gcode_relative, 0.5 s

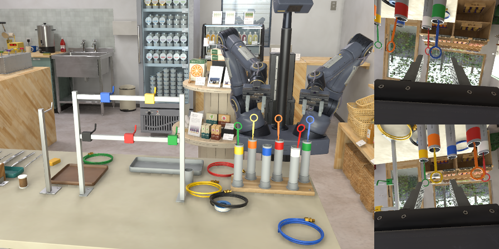R 576 -165 277, 86 -7 -51, 8 100 0, 48. L 576 49 271, 90 -20 -38, 20 98 -4, 48. Base. Camera 2090 -231 632, -95 -13 -27, -13 99 0

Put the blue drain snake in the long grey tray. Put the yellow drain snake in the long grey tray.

T1 G91 G1 X31.3 Y-3.7 Z-18.6 A0.0 B0.1 C0.4 S48.0
T2 G91 G1 X32.7 Y-9.9 Z-14.2 A0.8 B-0.5 C-0.4 S48.4
